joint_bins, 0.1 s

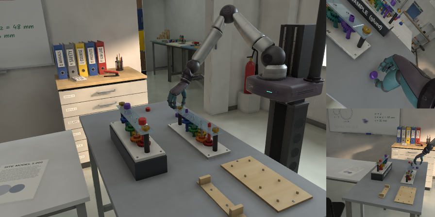R joints 74 52 40 108 12 8 -72, 470 -247 58, 0 1 -100, 99 14 0, 30, tips 16 27 123, 21 71 125, 4 74 125, -13 76 122, -28 78 109. Torso joints 754. Base. Camera 1120 941 532, -40 -85 -34, -90 43 -4

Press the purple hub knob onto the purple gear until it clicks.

128 128 128 128 128 128 128 111 128 128 128 128 128 128 128 128 128 128 128 128 128 128 128 128 128 128 128
